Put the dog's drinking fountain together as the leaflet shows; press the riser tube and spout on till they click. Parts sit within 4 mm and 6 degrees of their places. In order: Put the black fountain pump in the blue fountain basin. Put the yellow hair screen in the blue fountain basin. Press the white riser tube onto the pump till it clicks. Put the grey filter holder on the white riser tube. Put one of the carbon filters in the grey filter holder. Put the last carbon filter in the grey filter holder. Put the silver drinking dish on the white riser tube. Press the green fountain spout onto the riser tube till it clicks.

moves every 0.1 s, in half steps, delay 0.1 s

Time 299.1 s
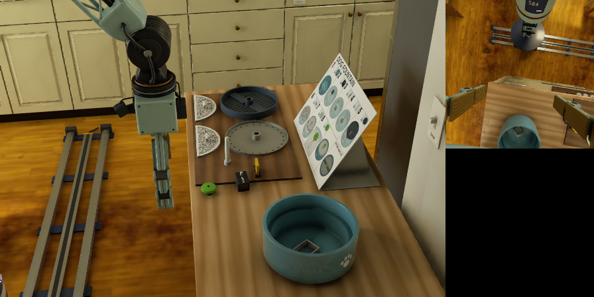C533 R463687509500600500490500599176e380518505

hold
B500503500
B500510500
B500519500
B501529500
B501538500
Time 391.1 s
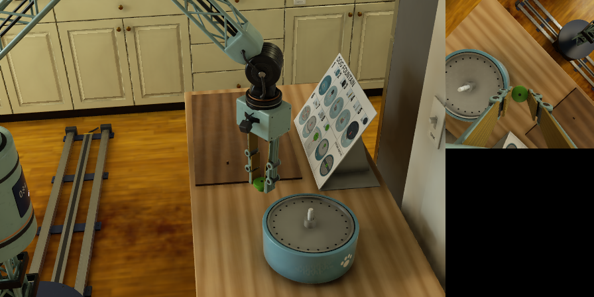C533 R523722557499600501433498574043e434563572

R576460428
R574464427
R572472429
R565488437
R554504448
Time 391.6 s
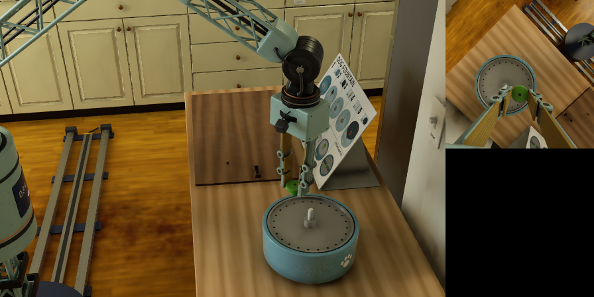C533 R542711538498600501433498574043e441574562

R534518468
R516524488
R505518497
R500506500
hold
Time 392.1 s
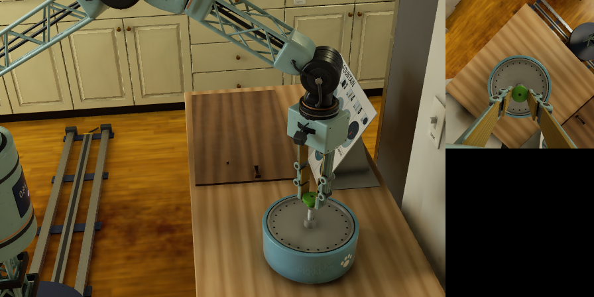C533 R550715530500600500433500574043e446583557

hold
R500510500
R500518500
R502520501
R502516501
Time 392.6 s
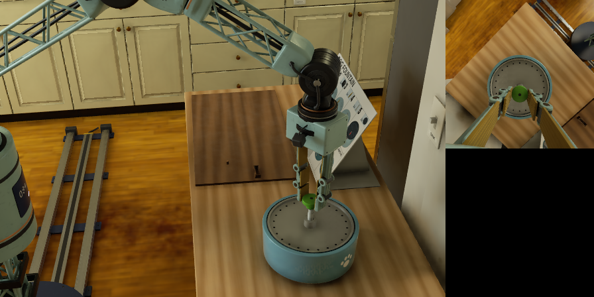C533 R550717530500600500433500574043e447584557

R500514500
R500516500
R500514500
R500514500
R500516500
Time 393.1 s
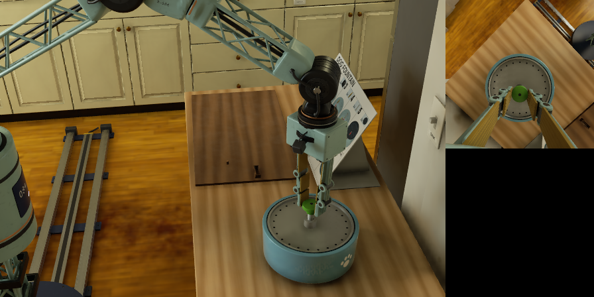C533 R550720530500600500433500574043e447585557

R500520500
R498522499
hold
R500520500
hold
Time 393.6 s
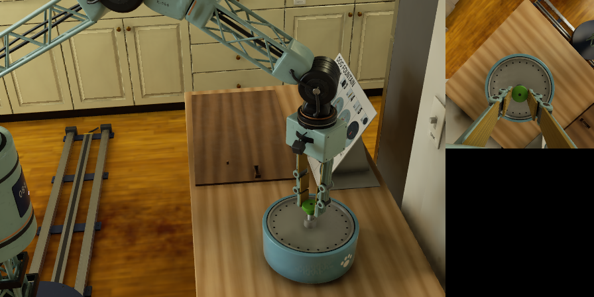C533 R550721530500600500433500574043e447585557

R500518500
R500512500
R500506500
R500500500
R500494500
R500492500
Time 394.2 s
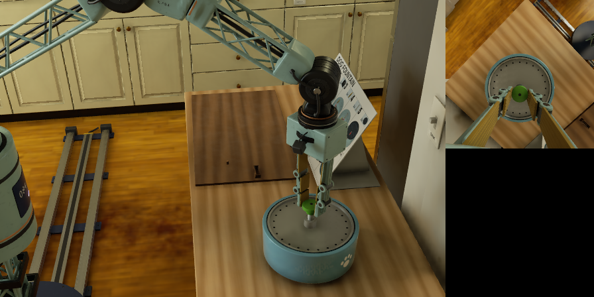C533 R550721530500600500433500574043e447585557

hold
hold
hold
R500502500
R500506500500500500520
R500506500
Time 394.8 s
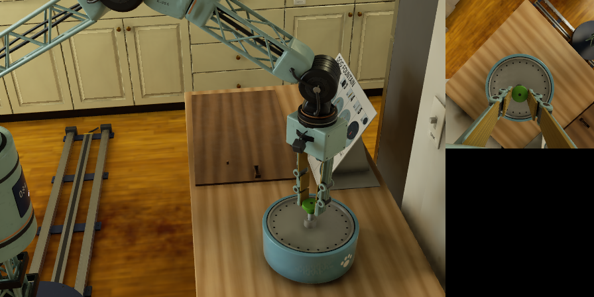C533 R550721530500600500433500574045e447585557

hold
hold
hold
hold
R500484500
R500464500
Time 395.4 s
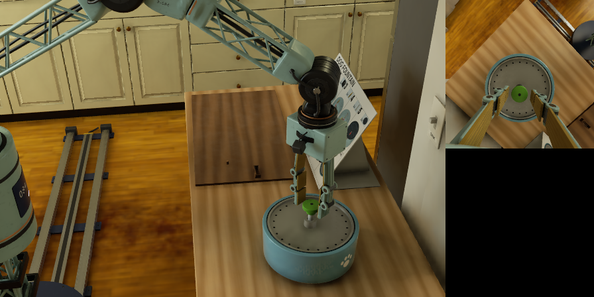C533 R550720530500600500433500574063e447585557

R498438499
R500424500
R500422500
R500434500
R500454500
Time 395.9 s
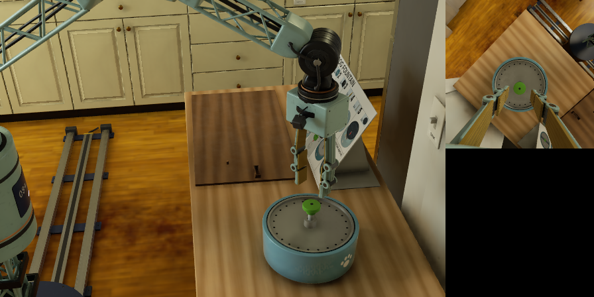C533 R550703530501600500433501574063e443578558

R500470500
R500488500
hold
hold
hold
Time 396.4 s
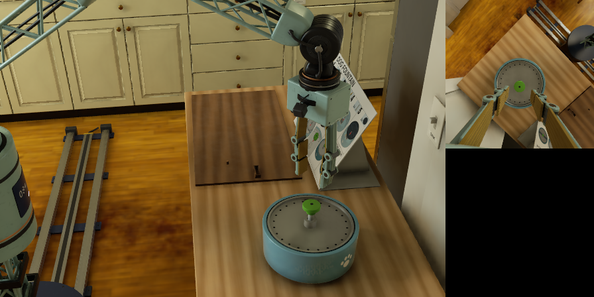C533 R550697530500600500433500574063e441576559

hold
hold
hold
hold
hold
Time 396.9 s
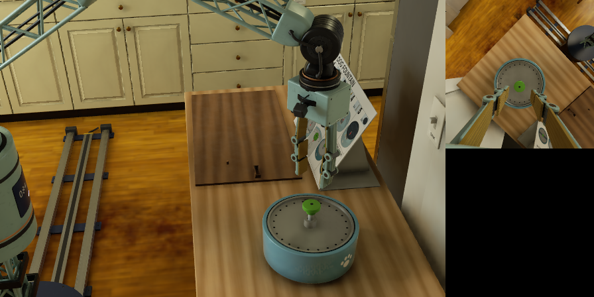C533 R550697530500600500433500574063e442576559

done
